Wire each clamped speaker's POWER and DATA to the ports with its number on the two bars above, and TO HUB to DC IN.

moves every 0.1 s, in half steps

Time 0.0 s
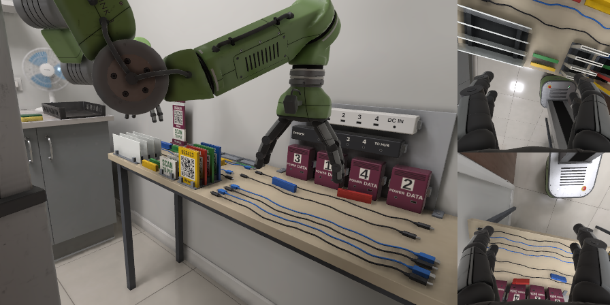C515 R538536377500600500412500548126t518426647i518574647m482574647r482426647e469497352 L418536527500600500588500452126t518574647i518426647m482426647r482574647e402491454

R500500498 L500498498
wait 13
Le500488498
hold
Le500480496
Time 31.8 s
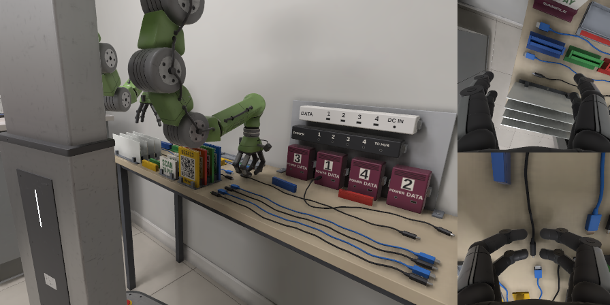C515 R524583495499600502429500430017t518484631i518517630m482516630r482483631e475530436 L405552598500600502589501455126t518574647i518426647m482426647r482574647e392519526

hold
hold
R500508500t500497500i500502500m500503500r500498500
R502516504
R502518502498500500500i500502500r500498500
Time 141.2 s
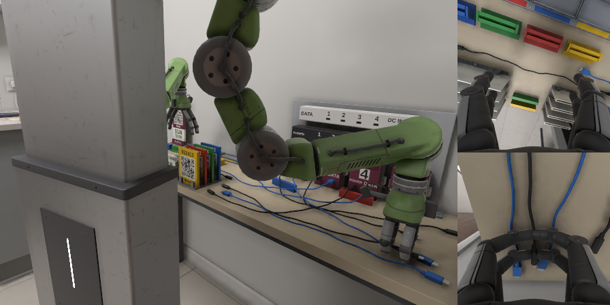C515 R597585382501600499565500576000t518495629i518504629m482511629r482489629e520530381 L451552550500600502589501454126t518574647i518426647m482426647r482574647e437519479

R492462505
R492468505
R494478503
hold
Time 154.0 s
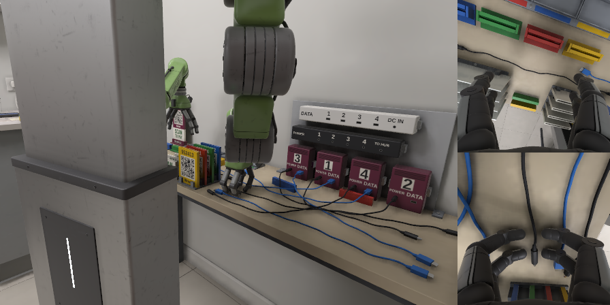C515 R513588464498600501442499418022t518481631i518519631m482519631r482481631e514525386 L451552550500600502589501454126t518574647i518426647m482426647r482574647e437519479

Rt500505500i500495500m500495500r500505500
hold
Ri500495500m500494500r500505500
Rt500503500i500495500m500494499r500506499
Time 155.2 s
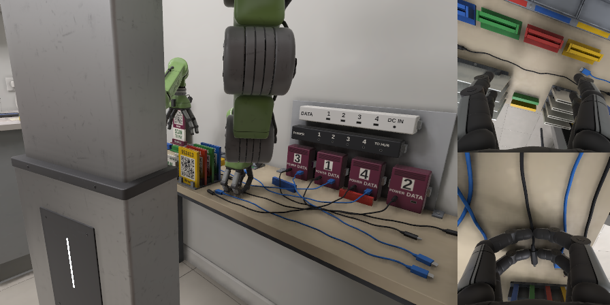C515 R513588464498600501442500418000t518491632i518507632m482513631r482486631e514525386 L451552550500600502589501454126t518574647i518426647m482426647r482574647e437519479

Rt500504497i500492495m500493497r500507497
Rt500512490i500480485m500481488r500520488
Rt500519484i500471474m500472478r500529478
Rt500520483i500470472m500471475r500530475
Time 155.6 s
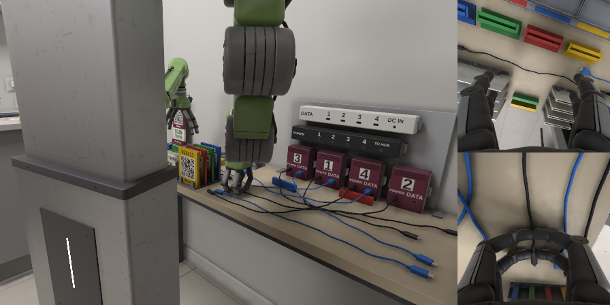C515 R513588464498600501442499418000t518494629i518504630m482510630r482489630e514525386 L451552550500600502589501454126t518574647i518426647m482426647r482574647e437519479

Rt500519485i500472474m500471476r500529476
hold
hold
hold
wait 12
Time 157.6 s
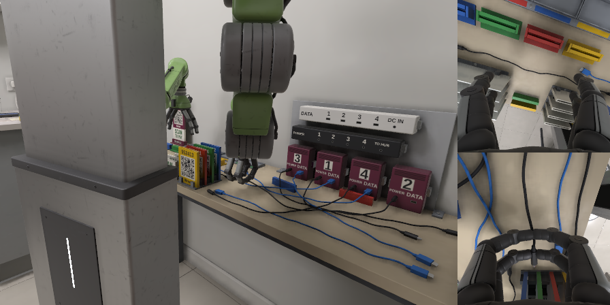C515 R518576464498600501432500426000t518495629i518504630m482510629r482489629e514523386 L451552550500600502589501454126t518574647i518426647m482426647r482574647e437519479

R567436490500552500500
R572448492500556500500
R574454494498556498500
R574456494498556498500
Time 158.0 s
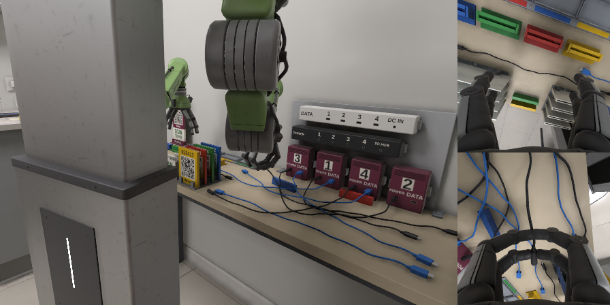C515 R533565463499600502409500460000t518495629i518504630m482510629r482489629e516520388 L451552550500600502589501454126t518574647i518426647m482426647r482574647e437519479

R572456494500556498500
R572458492500556498500
R571458488500556500500
R571456486500556500500
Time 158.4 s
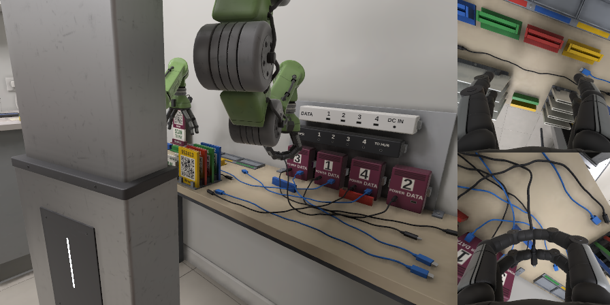C515 R546557461499600503400499495000t518495629i518504629m482510629r482489629e518517391 L451552550500600502589501454126t518574647i518426647m482426647r482574647e437519479

R569456484498556500500e520468518
R567456484498554498500e519458516 Le500498500
R567458486500554498500e519460516
R565462488500556498500e524464520 Le500500500
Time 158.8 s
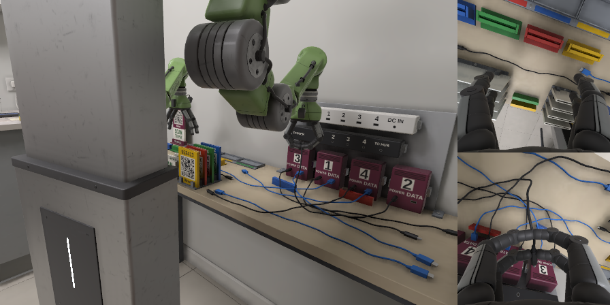C515 R561548459500600502407499536000t518495629i518504629m482510629r482489629e522510395 L451552550500600502589501454126t518574647i518426647m482426647r482574647e437519479

R568468500500556500500e533474529
R569480512500550500500e540482539
R565502530500534498500e542490545
R556522543500518498500e540502547
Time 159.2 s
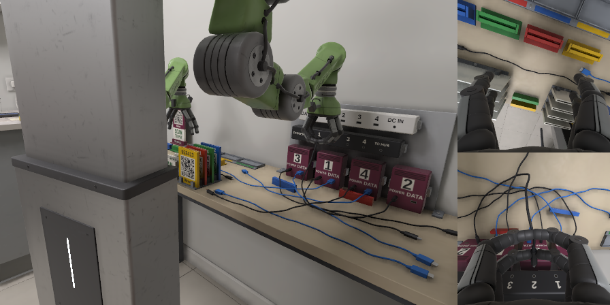C515 R577545463501600501426500567000t518495629i518504630m482510629r482489629e530505402 L451552550500600502589501454126t518574647i518426647m482426647r482574647e437519479

R544524540e534506541
R529518530
R513508513
R502502502502500498500
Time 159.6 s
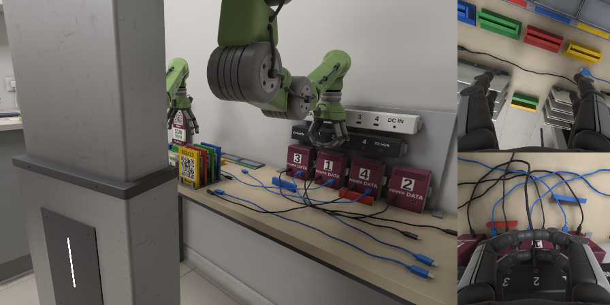C515 R583548468501600501427500569000t518495629i518504630m482510629r482489629e536506409 L451552551500600502589501454126t518574647i518426647m482426647r482574647e437519479

hold
hold
hold
hold
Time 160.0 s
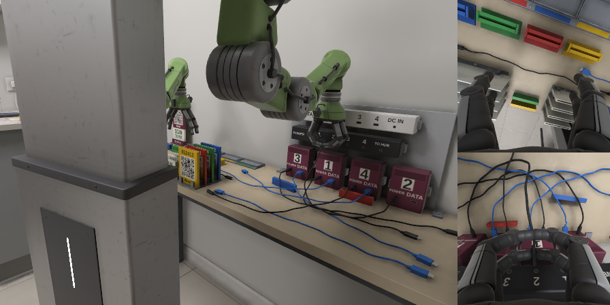C515 R583549468502600502427500569000t518495629i518504630m482510629r482489629e536506408 L451552550500600502589501454126t518574647i518426647m482426647r482574647e437519479

hold
hold
hold
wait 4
R500496504
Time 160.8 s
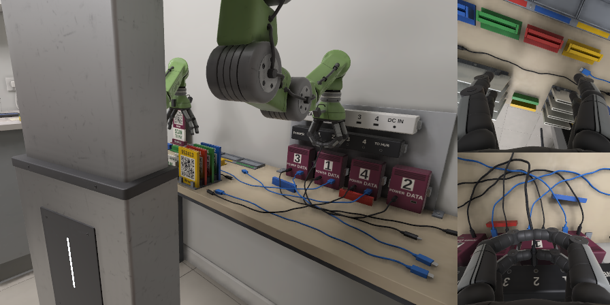C515 R583549468502600502427500569000t518495629i518504630m482510629r482489629e535506408 L451552550500600502589501454126t518574647i518426647m482426647r482574647e437519479

R503492510
R505496510i500471474
R507500507
R504504504
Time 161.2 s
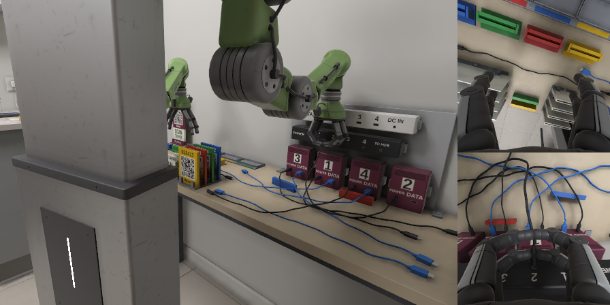C515 R584548471502600502427500569000t518495629i518504630m482510629r482489629e537505410 L451552550500600502589501454126t518574647i518426647m482426647r482574647e437519479

R504502504
R504500504
R506496503502500498500
R508496505
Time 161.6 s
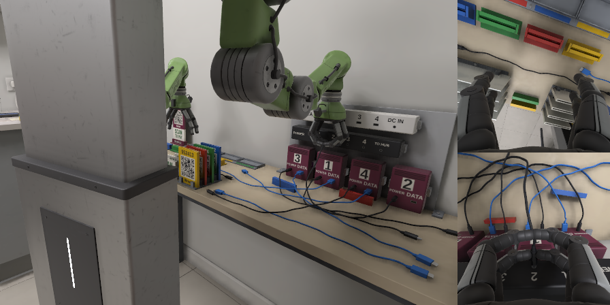C515 R585549471502600502428500569000t518495629i518504630m482510629r482489629e537506411 L451552550500600503589501454126t518574647i518426647m482426647r482574647e437519479

R511496509
R511496511502500500500
R513494513504498498500
R515494513
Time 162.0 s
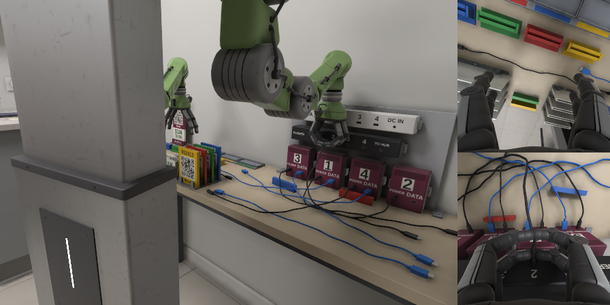C515 R586548473503600503427500569000t518495629i518504630m482510629r482489630e538506412 L451552550500600503589501454126t518574647i518426647m482426647r482574647e437519479

R515494513
hold
hold
hold
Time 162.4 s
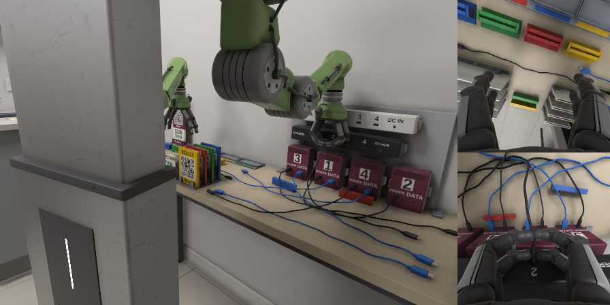C515 R586548473503600504427500569000t518495629i518504630m482510629r482489629e539506413 L451551550500600503589501454126t518574647i518426647m482426647r482574647e437519479

hold
hold
R508494505t500518486i500472475m500472477r500529477
R504494502t500512491i500479483m500478484r500522484
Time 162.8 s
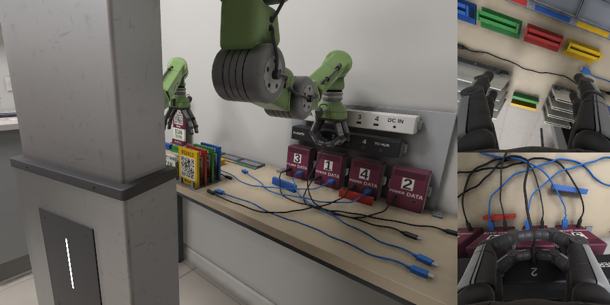C515 R586548473503600504427500568000t518495629i518504630m482510629r482489630e539506412 L451551550500600503589501454126t518574647i518426647m482426647r482574647e437519479

R502494500t500499498i500497495m500493495r500508495
R500494500500500500500t500490502i500510501m500505501r500496501
R500494500t500489502i500513501m500507501r500494501
R498490498t501489503i500513502m500507501r500494501
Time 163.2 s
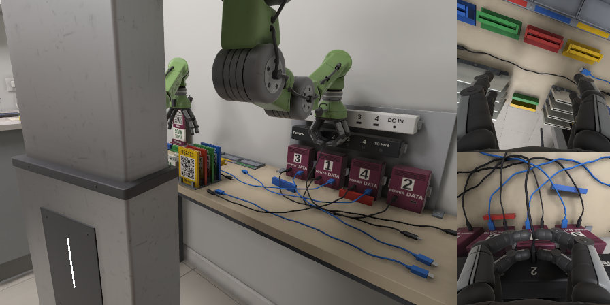C515 R586548473503600504427500569009t518487630i518511630m482513630r482486630e538506412 L451552550500600502589501454126t518574647i518426647m482426647r482574647e437519479

R489474485498500500500t501495501i500507501
R479458466498502502500t500499500i500502500m500501500r500499500
R484464435498516502500t500502500i500499500r500501500
R500486408496534502500e480492450
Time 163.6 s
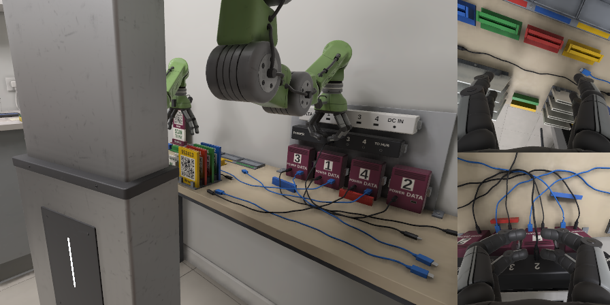C515 R583542466503600503430500572019t518482631i518518631m482517631r482482631e535503407 L451552551500600502589501454126t518574647i518426647m482426647r482574647e437519479

R528512401498546502500t500501500e490502453
R554530407498552502500e503516464
R567542412498554502500e514524475
R573544417498552500500e520526480
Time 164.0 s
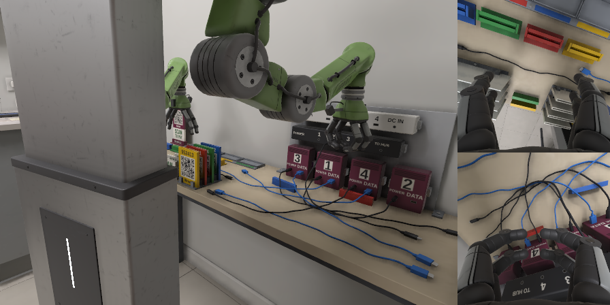C515 R593547446502600501461500592018t518483631i518517631m482517630r482483631e535506398 L451552550500600502589501454126t518574647i518426647m482426647r482574647e437519479

R573546419500552500500e525526484
R573546421500550498500
R576546423498550498500
R578546425498550498500
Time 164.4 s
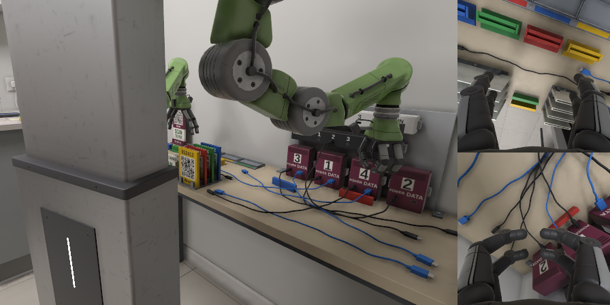C515 R609557430502600500498500600017t518483631i518517631m482517630r482483631e541511395 L451552550500600502589501454126t518574647i518426647m482426647r482574647e437519479

R580548429500550498500
R582548433500550498500
R585550438500548498500
R583552445500548498500
